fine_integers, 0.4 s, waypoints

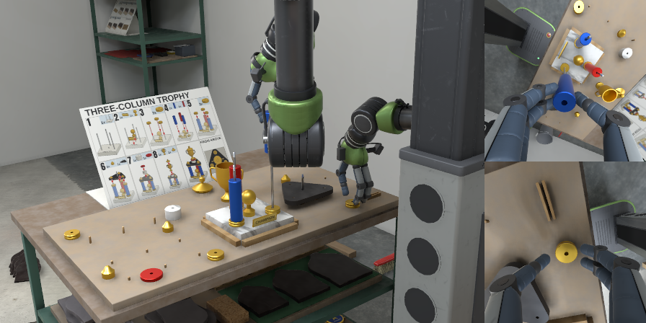R 356 -202 50, -1 0 -100, -98 18 1, 45, tips 0 -32 145, 12 31 146, -12 31 147. L 409 22 289, 0 0 -100, 91 42 0, 20, tips 0 19 145, 12 -19 147, -12 -16 146. Base. Camera -659 840 638, 78 -54 -32, -58 -82 -4
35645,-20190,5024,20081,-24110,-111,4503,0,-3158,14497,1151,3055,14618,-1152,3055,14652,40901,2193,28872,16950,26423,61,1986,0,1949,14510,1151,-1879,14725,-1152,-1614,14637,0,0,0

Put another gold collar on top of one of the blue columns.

35694,-20130,3451,20082,-24110,-105,4522,0,-3172,14497,1151,3011,14596,-1151,3066,14647,40905,2018,28493,17129,26701,-102,498,0,697,14106,1151,-679,14375,-1151,-713,14337,5,-13,-2
